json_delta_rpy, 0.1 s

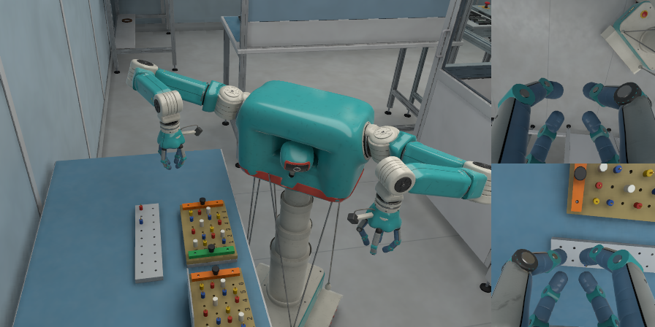R 342 -320 217, 0 1 -100, 100 -2 0, 22, tips 0 -18 123, 18 0 123, 0 18 123, -17 0 124. L 418 353 243, 1 0 -100, 0 -100 0, 32, tips 0 22 123, 22 0 123, 0 -23 124, -23 0 123. Base. Camera 1322 415 1045, -74 -36 -56, -46 89 4

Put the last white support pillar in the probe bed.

{"right": {"position": {"x": -7.6, "y": -9.8, "z": 6.5}}, "left": {"position": {"x": -0.3, "y": 0.0, "z": 0.1}}}
